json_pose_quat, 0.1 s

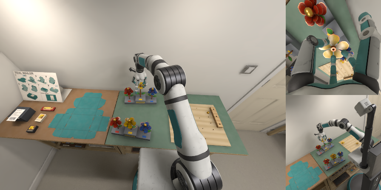R 690 259 237, 0 0 -100, 6 -100 0, 49, tips 0 -30 146, 93 -30 143, 19 27 147, -20 27 147, -93 -31 143. Base. Camera 21 194 894, 64 4 -76, 7 -100 0
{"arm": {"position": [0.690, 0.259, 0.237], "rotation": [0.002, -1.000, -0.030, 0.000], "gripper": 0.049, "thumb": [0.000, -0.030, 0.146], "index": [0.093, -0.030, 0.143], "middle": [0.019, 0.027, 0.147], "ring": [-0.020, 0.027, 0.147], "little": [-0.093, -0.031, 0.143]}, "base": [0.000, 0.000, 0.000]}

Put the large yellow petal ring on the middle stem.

{"arm": {"position": [0.689, 0.260, 0.232], "gripper": 0.034, "thumb": [0.000, -0.025, 0.144], "middle": [0.016, 0.023, 0.145], "ring": [-0.017, 0.023, 0.145]}}
